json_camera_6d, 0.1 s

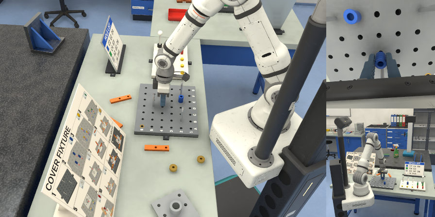R -1 -32 1332, -5 71 70, -3 70 -71, 21. Base. Camera 1816, 4 -71 -70
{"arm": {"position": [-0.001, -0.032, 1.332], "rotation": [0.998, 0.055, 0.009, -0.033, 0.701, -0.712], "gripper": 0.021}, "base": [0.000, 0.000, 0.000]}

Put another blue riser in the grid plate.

{"arm": {"position": [-0.001, -0.030, 1.334], "rotation": [0.998, 0.055, 0.009, -0.032, 0.701, -0.712], "gripper": 0.011}, "base": [0.000, 0.000, 0.001]}
